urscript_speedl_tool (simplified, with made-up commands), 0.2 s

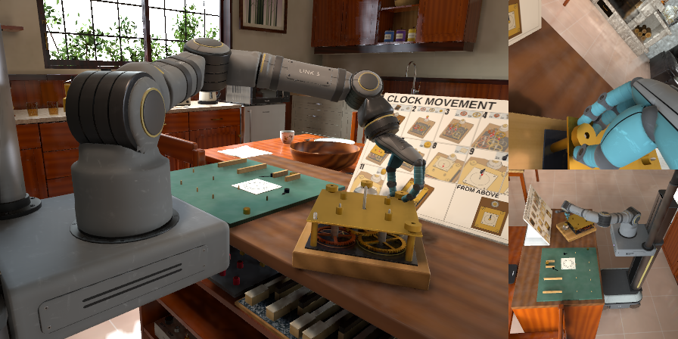R 287 226 677, -1 100 -2, 58 -1 -81, 15, tips 9 22 104, 21 50 106, 4 50 106. Base. Camera 323, 0 26 97, 100 -1 0

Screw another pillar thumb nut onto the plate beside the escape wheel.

speedl(in_tool([0.000, 0.000, 0.000, 0.03, 0.02, 1.25]), a=5)
rq_move(253)
set_thumb([0.000, 0.000, 0.000])
set_index([0.000, 0.000, 0.000])
set_middle([0.000, 0.000, 0.000])
set_base([0.000, 0.000, 0.00])
